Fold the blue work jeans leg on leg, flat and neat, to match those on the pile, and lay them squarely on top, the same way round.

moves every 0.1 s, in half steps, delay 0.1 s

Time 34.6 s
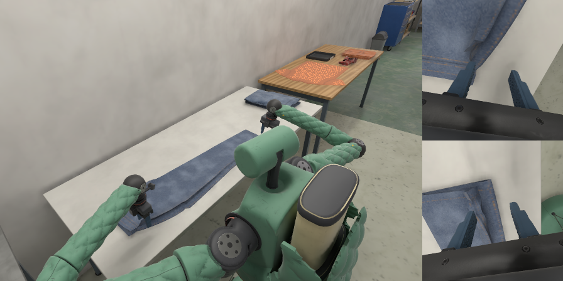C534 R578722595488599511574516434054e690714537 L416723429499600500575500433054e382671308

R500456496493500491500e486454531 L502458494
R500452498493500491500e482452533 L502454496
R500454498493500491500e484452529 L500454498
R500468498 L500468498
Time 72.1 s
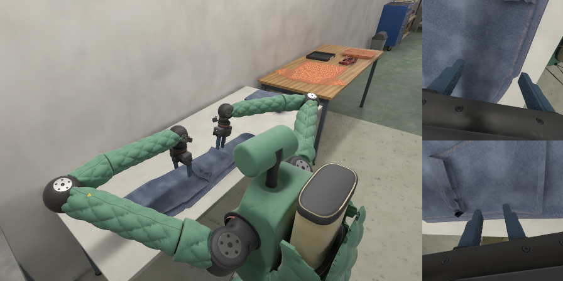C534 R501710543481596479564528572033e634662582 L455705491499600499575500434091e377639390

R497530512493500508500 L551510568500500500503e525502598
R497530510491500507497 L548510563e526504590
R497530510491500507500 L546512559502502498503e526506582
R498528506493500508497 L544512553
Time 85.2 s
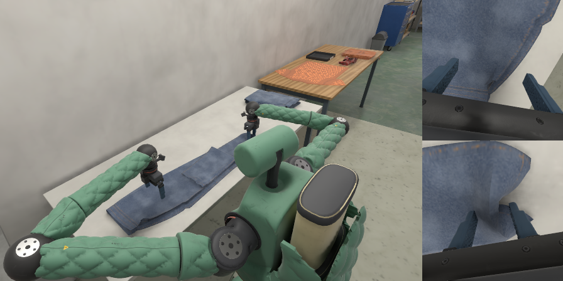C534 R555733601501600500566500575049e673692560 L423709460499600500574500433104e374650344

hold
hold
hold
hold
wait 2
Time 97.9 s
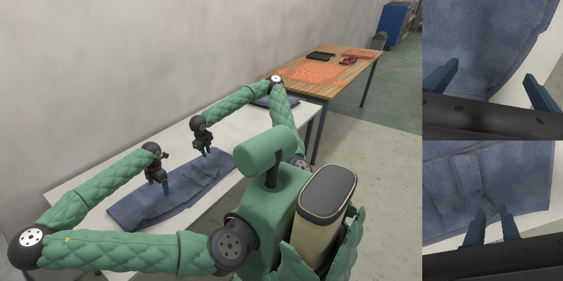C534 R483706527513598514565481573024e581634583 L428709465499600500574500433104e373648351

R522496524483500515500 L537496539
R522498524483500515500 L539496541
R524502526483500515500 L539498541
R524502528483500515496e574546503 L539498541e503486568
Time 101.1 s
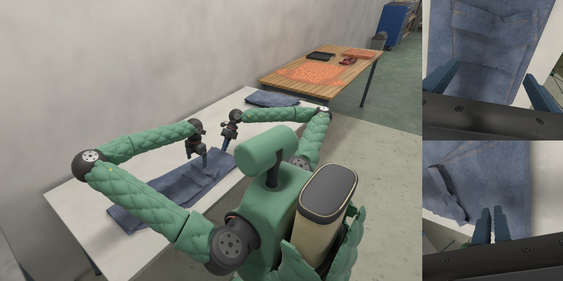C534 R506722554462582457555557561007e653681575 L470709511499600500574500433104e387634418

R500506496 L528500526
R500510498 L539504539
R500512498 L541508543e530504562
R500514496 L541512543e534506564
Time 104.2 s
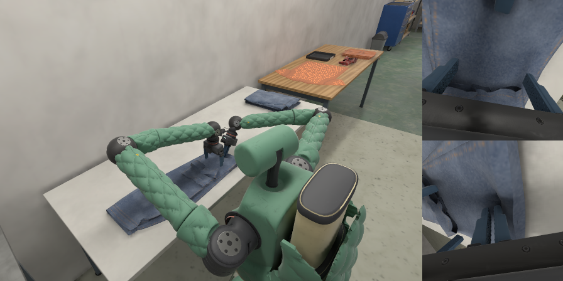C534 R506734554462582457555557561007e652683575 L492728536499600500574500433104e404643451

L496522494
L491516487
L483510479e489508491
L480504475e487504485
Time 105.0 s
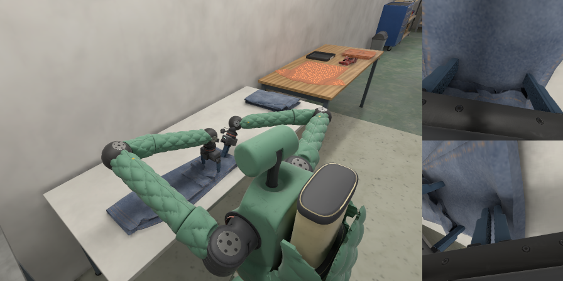C534 R506734554462582457555557561007e652683575 L487734530499600500574500433104e399645446

R500500496 L480498473
L480498473
L478498474
L478498474e485500479
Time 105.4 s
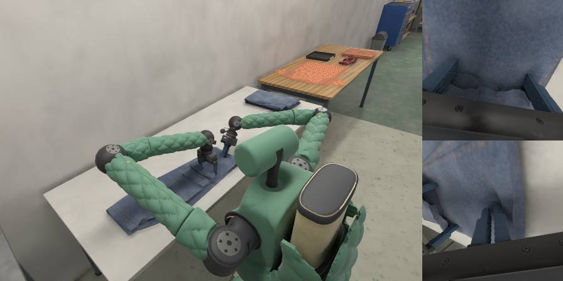C534 R506734554462582457555557561007e652683575 L482734525499600500574500433104e395645440

L478498472
L480498473
L478500474
L478498474
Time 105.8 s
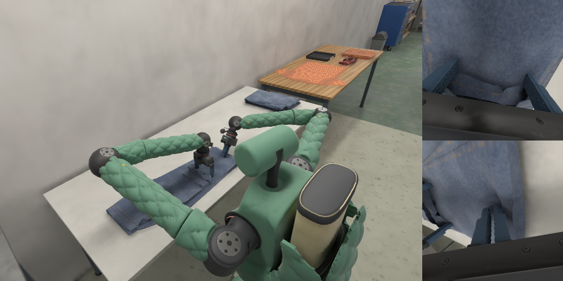C534 R506734554462582457555557561007e652683575 L478734520499600500574501433104e391645435

L480498475
L480498475
L480500473
L480498473e488502477
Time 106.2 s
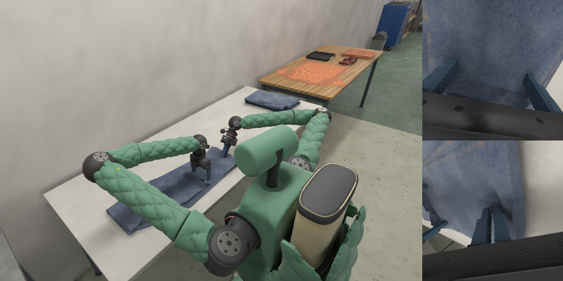C534 R506734554462582457555557561007e652683575 L473734515499600500574500433104e388645429

L478498474e488502477
L478498474e488504477
L480498475e487508479
L480498475e487508479
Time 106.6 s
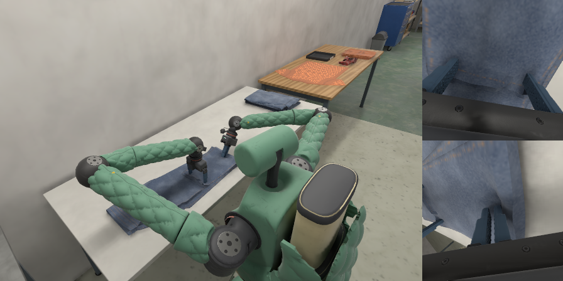C534 R506734554462582457555557561007e652683575 L469734510499600500574500433104e385645422

L480498475e488506477
L480500475e490504477
L480498477
L478496474
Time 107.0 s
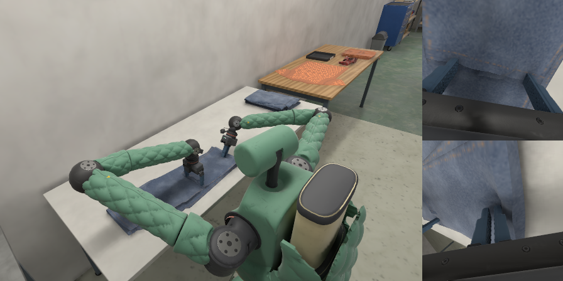C534 R506734554462582457555557561007e652683575 L465735505500600500574500433104e382645416

R498502496 L480494475
L480492475
R500500496 L482488477
L483484479
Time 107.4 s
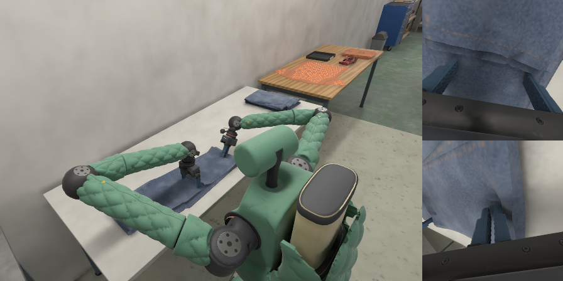C534 R506734554462582457555557561007e652683575 L460734500499600500574500433104e379645409

L485482481
L485478481
L485474481
L487470483e497490480
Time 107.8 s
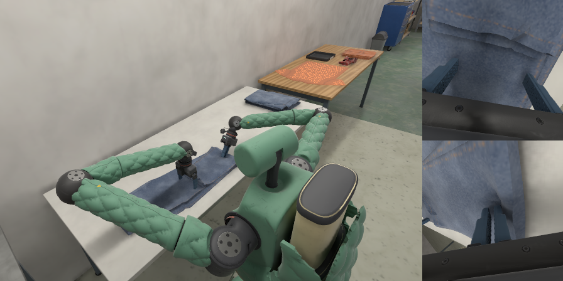C534 R506734554462582457555557561007e653683575 L457730496499600500574500433104e378644403

L489468485e499488482
L491468487e499490484
L491470487e499494484
R498502496 L491470487e499494486
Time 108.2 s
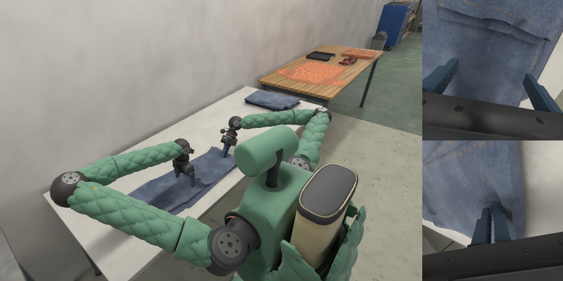C534 R506734554462582457555557561007e653683575 L454724493499600500574501433104e378641397

L493470489e499496488
R500500496 L493468491e501492490
L495470492e503492492
L498480494
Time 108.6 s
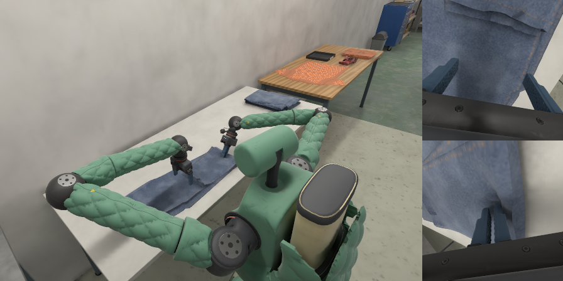C534 R506734554462582457555557561007e653683575 L452718491499600500574500433104e378639393

L500492496
hold
R498502496
R500500496500500500503 L498498496
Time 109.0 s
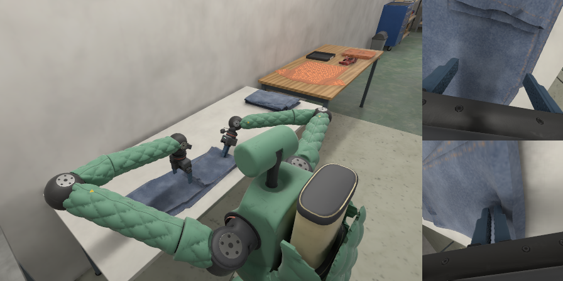C534 R506734554462582457555557561007e653683575 L452716491499600500574500433104e378638392

R506486500502500498500 L489498489
R510470505504500496508 L475498480
R515456509504500496500 L466498472
R519448513506500494507 L462498467
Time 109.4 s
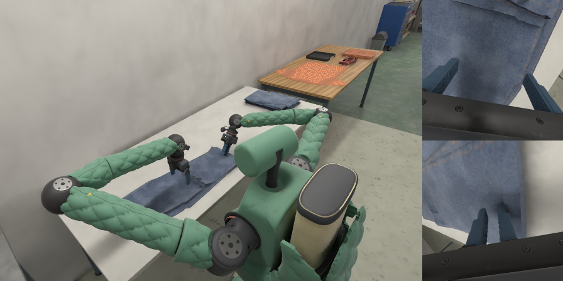C534 R507730555464584459555555562017e653683575 L448716488499600500574500433104e377639388

R525446518509500493500 L458498465e489514451
R529446520511500491509 L454500463e490514447
R536446525513500489500 L451502460e490518443
R540446527517500485508 L449502458e490520441
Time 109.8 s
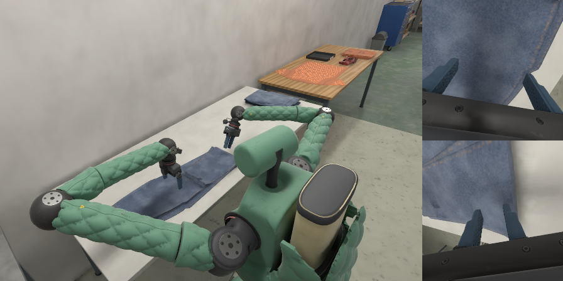C534 R513719559468588465558548566033e656682573 L439716481500600500574500433104e375641376

R546446529517500483500 L445502458e492522439
R548448531517500483508 L445502458e492524439
R554450534519500483500 L443508456e494528439
R556452534519500483507 L439514454e496530438
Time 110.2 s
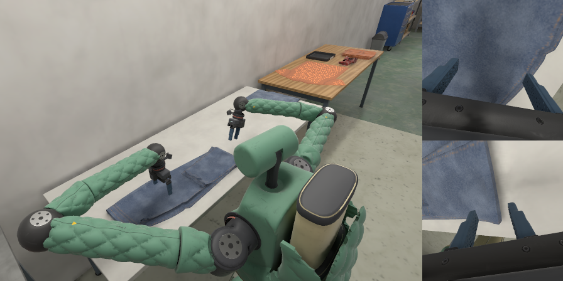C534 R523708566478595476563532571049e658681572 L428717473500600500574500433104e373645362

R556456534517500483500 L441520456e498532444
R554460532515498483504 L449522460e497530450
R554466532515498485500 L458526467e499528464
R552470532515500487504 L470530472e498526474
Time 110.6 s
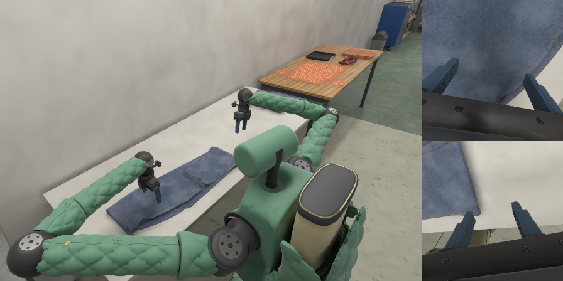C534 R534700574489599488565516574060e660681570 L416722464500600500574500433104e373652348

R550474530513500489500 L481534479e497524486
R544476525511500489500 L489538485e496520496
R539480521511500491500 L493540489
R531484516509500493500 L495538492
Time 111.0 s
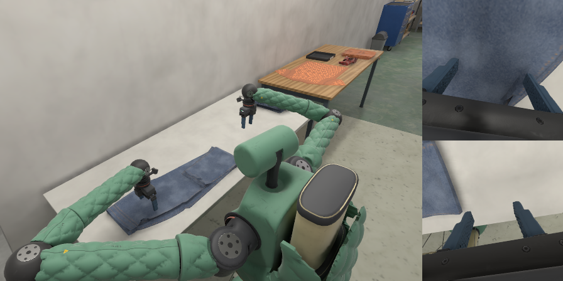C534 R545695580497600497566504575064e664682567 L412730460499600500574500433104e372656342

R519490509 L498522496
R508494503502500498503
R502496498
hold
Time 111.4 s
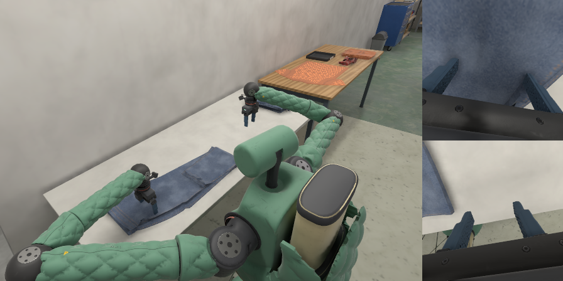C534 R548694582500600500566500575064e665683566 L411735460499600500574500433104e372659342

hold
R500496496500500500503
R500496498500500500503
hold
hold
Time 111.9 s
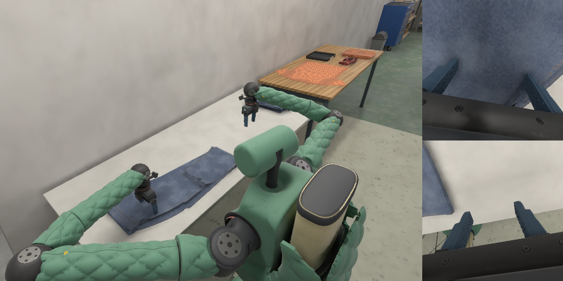C534 R548693582500600500566500575067e665683566 L411734460499600500574500433104e372659342

R500498496
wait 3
L500502496
L500508496
L500512498
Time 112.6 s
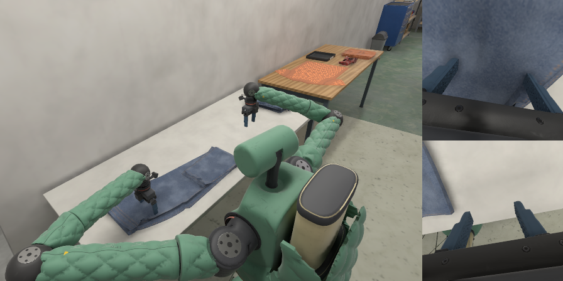C534 R548694582500600500566501575067e665683566 L411735460499600500574500433104e372659342

L500512498
L500510498
L500510498
L500508498
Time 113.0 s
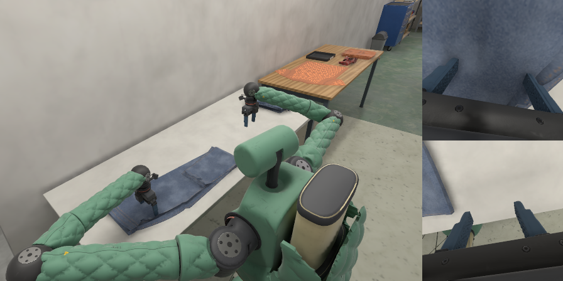C534 R548694582500600500566501575067e665683566 L411737460499600500574500433104e372660342

L500506498
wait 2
L500506496
L495506490
L487504483
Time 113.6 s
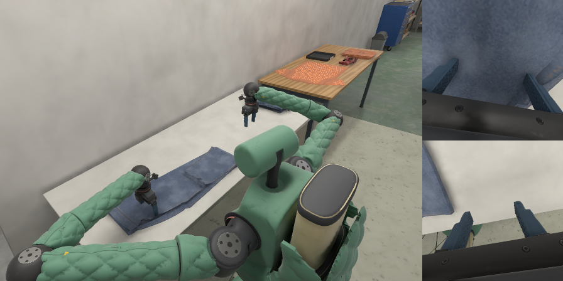C534 R548694582500600500566501575067e665683567 L411737460499600500574500433104e372660342

L482504477
L478506472
L474506470
L472504468
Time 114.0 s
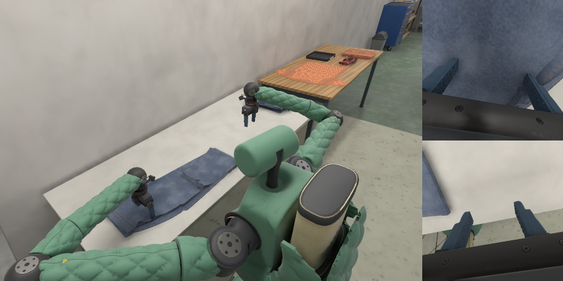C534 R548694582500600500566500575067e665683567 L408737456500600500574500433104e372662337

L470506466
L470506464
L469504462
L469506462
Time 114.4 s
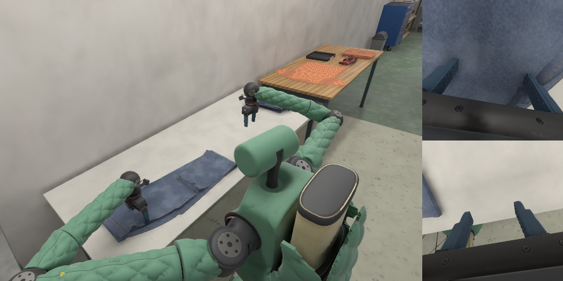C534 R548694582500600500566501575067e665683567 L402737449500600500574500433104e374665328

L467506460
L467504460500500500500
L467506460
L465506459
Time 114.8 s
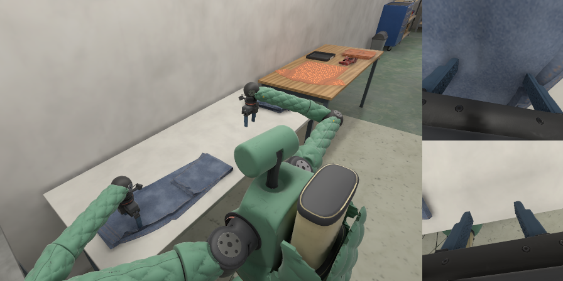C534 R548694582500600500566501575067e665683567 L395737442500600501574500433104e377668318

L465504459
L465506459
L465506459
L467506460
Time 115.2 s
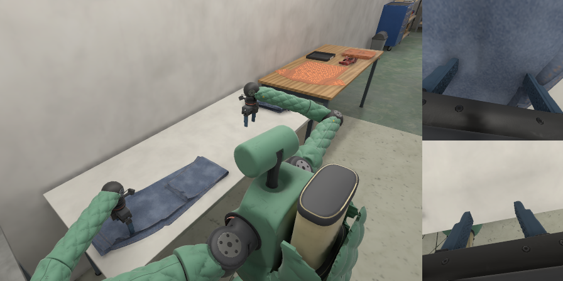C534 R548694582500600500566501575067e665683567 L388737434500600501574500433104e381672309

L469506462
L470506464
L470506464
L472506466
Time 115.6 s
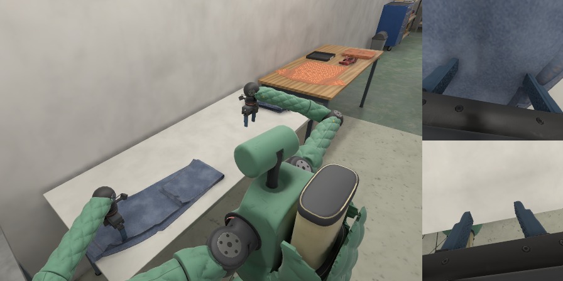C534 R548694582500600500566501575067e665683567 L382737427500600501574500433104e385675302

L472506468
L476506472
L480506475
L482506477
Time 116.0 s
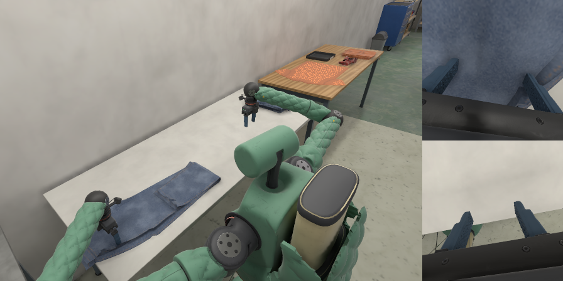C534 R548694582500600500566501575067e665683567 L377737422500600501574500433104e388677296

L489506485
L495506492
hold
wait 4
L498498494500498500500
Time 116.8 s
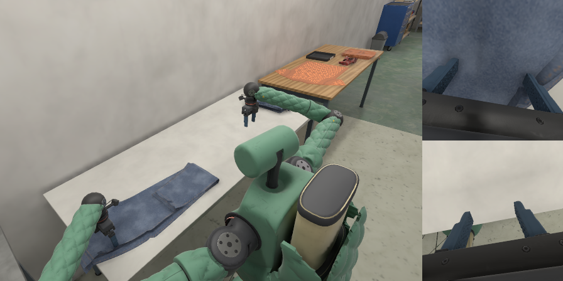C534 R548694582500600500566501575067e665683567 L376737420500600500574500433104e389678294

L496488494500496500500
L496478494
L496472496500496500500
L496470496
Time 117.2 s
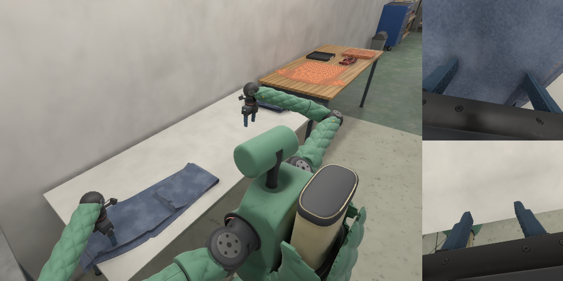C534 R548694582500600500566500575067e665683567 L375734419500600500576500435104e389678294

L496470496500496500503
L496468496500494500500
L494470494498494500500
L492474493500488500500
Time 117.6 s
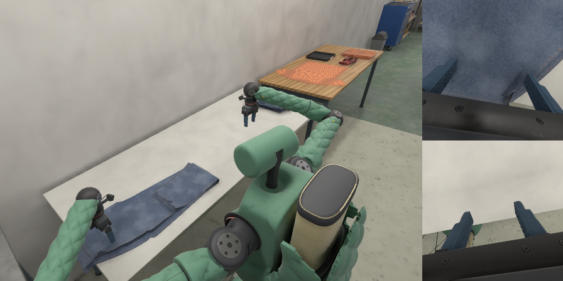C534 R548694582500600500566500575067e665683566 L374727419500600500578500438107e389677293

L490478493502482498500
L489478491502474496500
L487476491502468496500
L485476491502466494500
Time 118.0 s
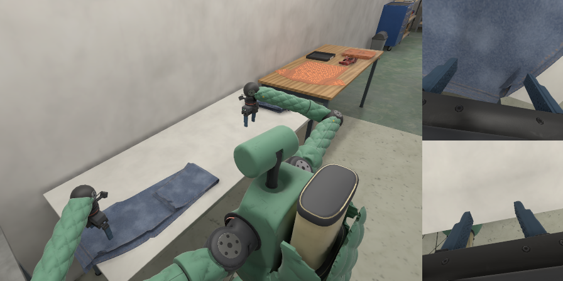C534 R548694582500600500566500575067e665683567 L372723417502600501587499450107e390677292

L483476489502466494500e502494498
L479478487502464494500e504492494
L479480487502464494500
L477482486502462494500
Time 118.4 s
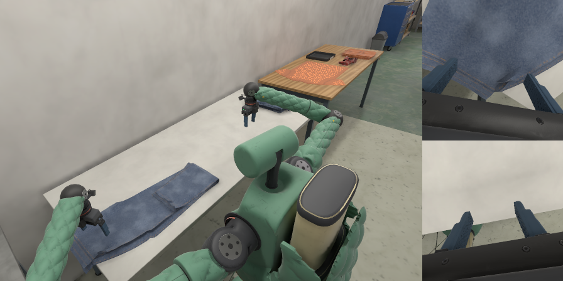C534 R548694582500600500566500575067e665683567 L367718415506600504597495475107e391677291

L477484486502462494500
L477488484502464494500
L479490487502464494500
L479494487503464492500
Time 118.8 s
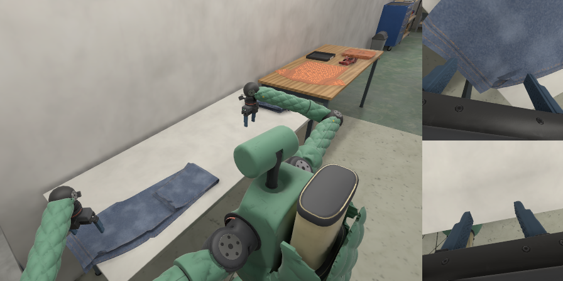C534 R548694582500600500566500575067e665683567 L362716412509599508600491502107e393678288

L481496487503466490500
L481498487503468488500
L483500487503470488500
L483500487503472488500
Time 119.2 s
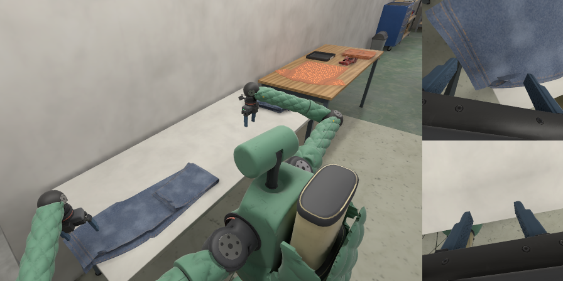C534 R548694582500600500566500575067e665683567 L358715410514598512595483526107e394679286

L483500487503472488500
L485502489503472488500
L485502489503472488500
L487502489503476488500
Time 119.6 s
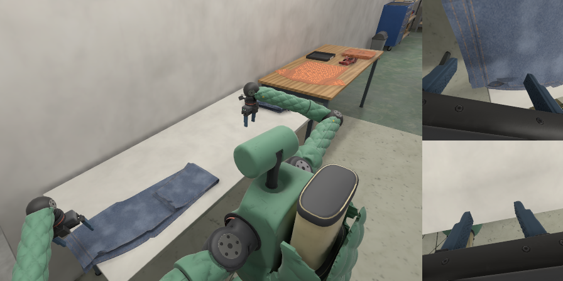C534 R548694582500600500566500575067e665683567 L354716407520596518585474545107e396681284

L487504489503476490500
L489506489503476490500
L489506489503478490500
L489506491503480492500
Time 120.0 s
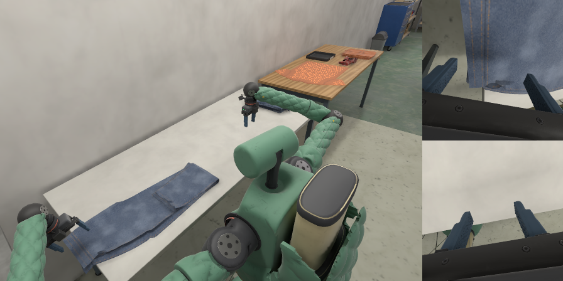C534 R548694582500600500566500575067e665683567 L351718405524594524573466559107e397682282

L490506493503482492500
L492506493501484492500
L494504494500486494500
L496502494
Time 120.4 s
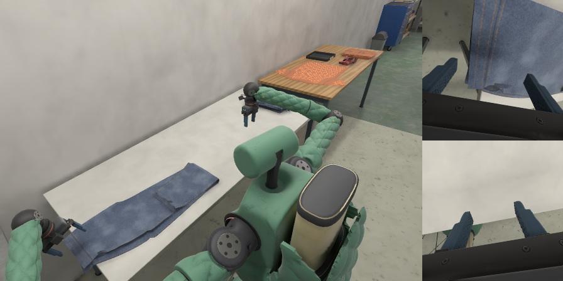C534 R548694582500600500566500575067e665683567 L349720404526592528563462568107e399683281

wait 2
L502496500500500500500
hold
Le497490508
hold
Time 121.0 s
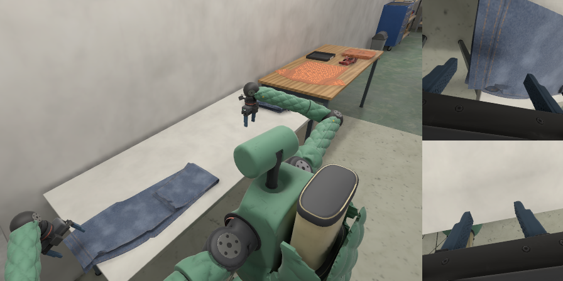C534 R548694582500600500566500575067e665683567 L348720403526592529561461569107e399684280

L502496500
Le498490506
hold
Le498488506
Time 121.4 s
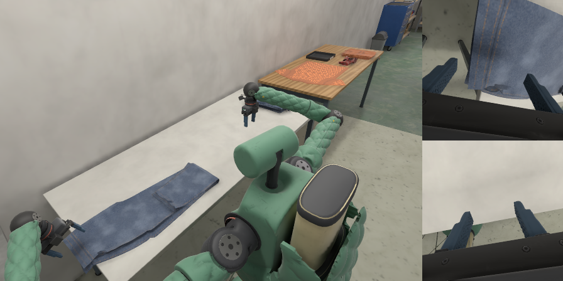C534 R548694582500600500566500575067e665683567 L348720404526592529561461569107e399682280

hold
Le498486506
hold
Le498484506
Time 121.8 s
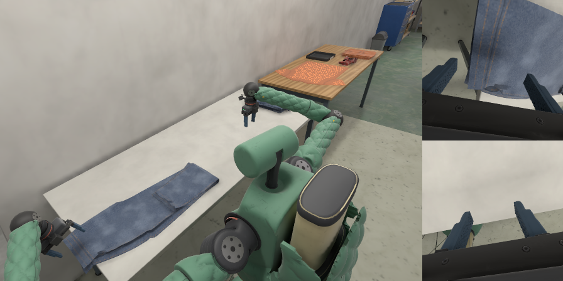C534 R548694582500600500566500575067e665683566 L348720403526592529561461569107e399681280

hold
Le498482506
hold
Le498478506
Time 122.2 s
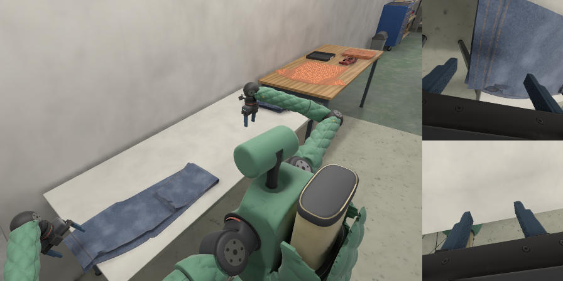C534 R548694582500600500566500575067e665683567 L348720403526592529561461569107e399679280

hold
Le498478506
hold
Le498478506
